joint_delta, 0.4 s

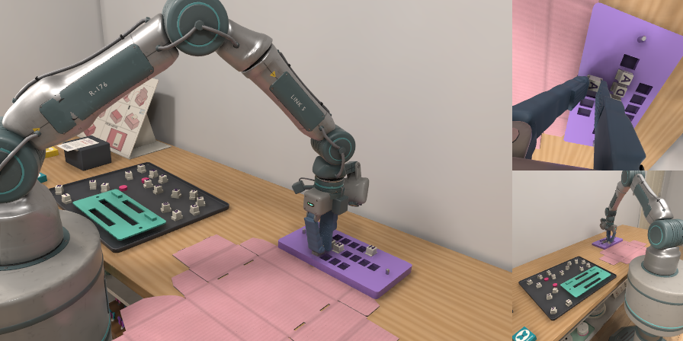R joints 20 51 86 0 43 61, 618 -218 802, 0 0 -100, 99 15 0, 16. Torso joints 145. Base. Camera -66 -869 1371, 55 74 -38, 81 -59 2

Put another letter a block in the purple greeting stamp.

R500506500500495500484
